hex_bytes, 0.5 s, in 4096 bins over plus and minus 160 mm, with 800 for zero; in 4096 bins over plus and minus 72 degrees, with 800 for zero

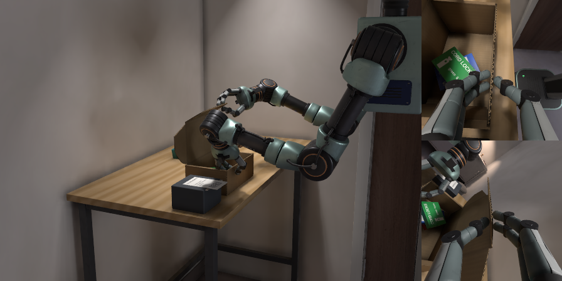R 42 279 1681, -73 13 -67, -39 -89 25, 5, tips 0 -13 144, 12 9 146, -12 9 146. L 71 468 1504, 27 78 57, 90 0 -43, 5, tips 0 12 145, 12 -10 147, -12 -11 147. Base. Camera 537, 0 24 97, 100 1 0

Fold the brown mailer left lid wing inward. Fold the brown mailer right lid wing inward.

78E8065D486976E8A0BF180078B80880088580380087F80182A7524F68307E9809BC98008867FF80077F7FF8007787FF800800800
